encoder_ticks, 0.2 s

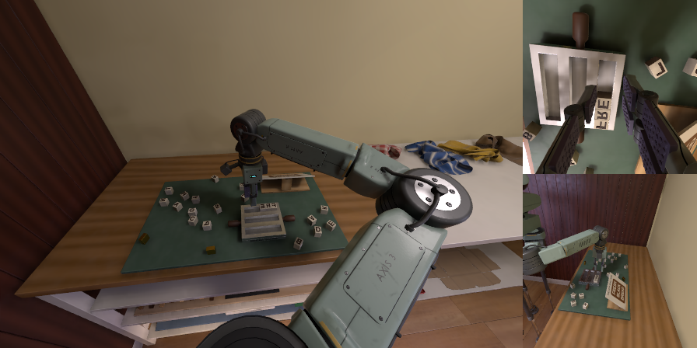R joints 63 105 -76 114 -70 96 -42, 650 -26 96, 0 0 -100, 99 10 0, 31. Torso joints 591. Base. Camera 241 -10 513, 78 -9 -62, -11 -99 0
2770,3244,1183,3346,1247,3139,1566,31,591,0,0,2048

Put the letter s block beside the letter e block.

2676,3245,1177,3313,1242,3145,1491,31,591,0,0,2048
